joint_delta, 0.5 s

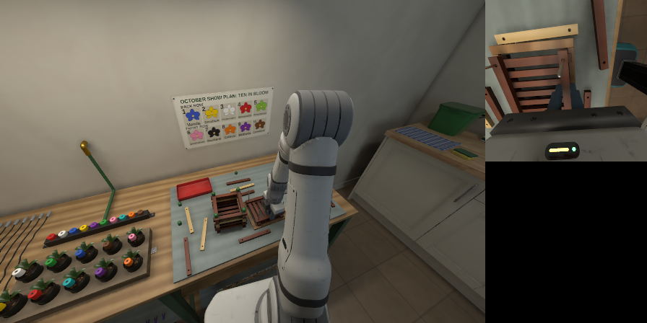R joints 16 23 135 1 22 66, 413 -97 56, 0 0 -100, -99 -14 0, 15. Torso joints 502. Camera 8 131 726, 77 -17 -62, -22 -98 0

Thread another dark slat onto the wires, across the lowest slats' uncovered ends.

R500510500501489499514
